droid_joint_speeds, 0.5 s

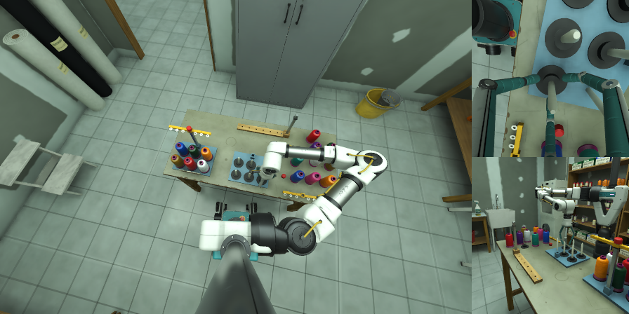R joints 97 54 -109 133 -99 77 -75, 316 -155 48, 0 0 -100, 90 -43 0, 44, tips 0 -28 200, 26 15 200, -24 14 200. Torso joints 332. Base. Camera 76 -6 1031, 36 2 -93, 3 -100 0

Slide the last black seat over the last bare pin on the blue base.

[0.30, 0.14, 0.17, -0.01, 0.41, 0.21, -0.11, 0.76, 0.000, 0.000, 0.000, -0.002, -0.001, 0.000, 0.000, 0.000, 0.000, 0.007, 0.000, 0.000, 0.000]
